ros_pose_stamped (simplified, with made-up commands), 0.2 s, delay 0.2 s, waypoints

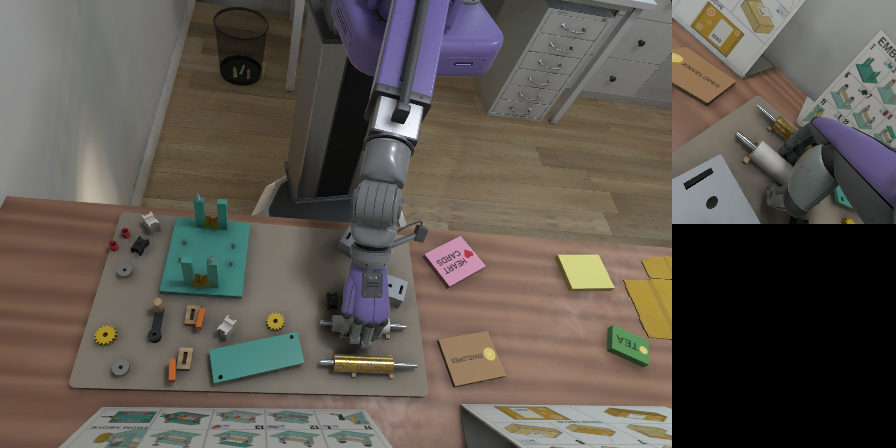R 619 -204 29, 1 0 -100, 98 -18 1, 42, tips 15 19 122, 21 76 123, 4 76 123, -12 77 120, -27 77 107. Base. Camera 885 -458 766, -52 28 -81, 23 96 18
pose: {position: {x: 0.6185, y: -0.2037, z: 0.0290}, orientation: {x: 0.767, y: 0.642, z: 0.003, w: 0.001}}
gripper: {position: 0.0420}
thumb: {thumb_x: 0.0147, thumb_y: 0.0193, thumb_z: 0.1221}
index: {index_x: 0.0207, index_y: 0.0763, index_z: 0.1228}
middle: {middle_x: 0.0039, middle_y: 0.0762, middle_z: 0.1227}
ring: {ring_x: -0.0123, ring_y: 0.0770, ring_z: 0.1197}
little: {little_x: -0.0269, little_y: 0.0765, little_z: 0.1069}
base: {forward: 0.0000, left: 0.0000, turn_left: 0.000}

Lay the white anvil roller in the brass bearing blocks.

pose: {position: {x: 0.6191, y: -0.2033, z: 0.0256}, orientation: {x: 0.766, y: 0.642, z: -0.001, w: 0.002}}
gripper: {position: 0.0355}
thumb: {thumb_x: 0.0147, thumb_y: 0.0238, thumb_z: 0.1221}
index: {index_x: 0.0207, index_y: 0.0728, index_z: 0.1228}
middle: {middle_x: 0.0038, middle_y: 0.0722, middle_z: 0.1227}
ring: {ring_x: -0.0123, ring_y: 0.0725, ring_z: 0.1196}
little: {little_x: -0.0279, little_y: 0.0671, little_z: 0.1079}
base: {forward: -0.0004, left: 0.0002, turn_left: 0.000}
